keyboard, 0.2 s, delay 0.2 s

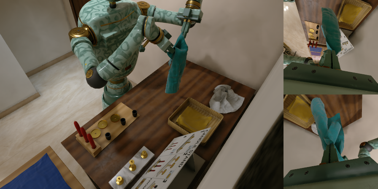R 132 467 744, 60 73 34, -43 -7 90, 2. L 194 431 816, -30 79 -54, 79 -12 -60, 2. Base. Camera 897, -2 72 69, 100 2 0

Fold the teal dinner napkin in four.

R> d1 f1 w1 q1 l1 z22 L> d1 r6 w3
